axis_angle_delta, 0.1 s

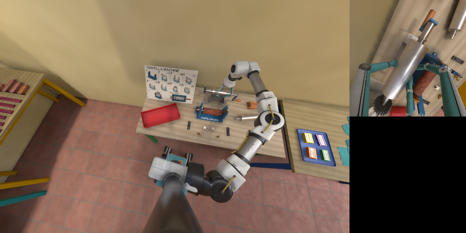R 698 -213 169, -1 0 -100, -99 -11 1, 47, tips 0 -39 199, 17 18 197, -17 18 197. Base. Camera 87 8 1018, 34 11 -93, 28 -96 -1

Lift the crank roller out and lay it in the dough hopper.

position: 0.7 -0.2 -4.5; rotation: -0.25 -0.97 0.01 0.8; gripper: 3.2; thumb: 0.0 2.5 -0.5; index: -1.2 -1.6 -0.6; middle: 1.1 -1.5 -0.5
base: 0.0 0.0 0.0
